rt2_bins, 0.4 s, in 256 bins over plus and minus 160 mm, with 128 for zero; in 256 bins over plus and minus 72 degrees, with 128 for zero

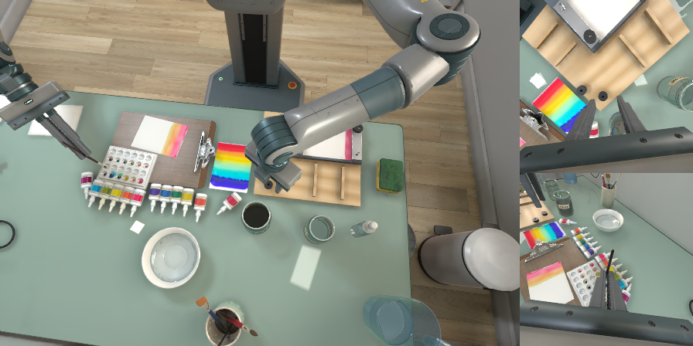R 653 -340 141, 48 48 -73, 71 -70 0, 5. L 654 143 74, 0 0 -100, 58 82 0, 48. Base. Camera 863 145 770, -31 -5 -95, -12 99 -1

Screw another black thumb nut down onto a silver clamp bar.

0 128 128 128 128 128 128 255 123 124 108 127 128 128 199 128 128 128
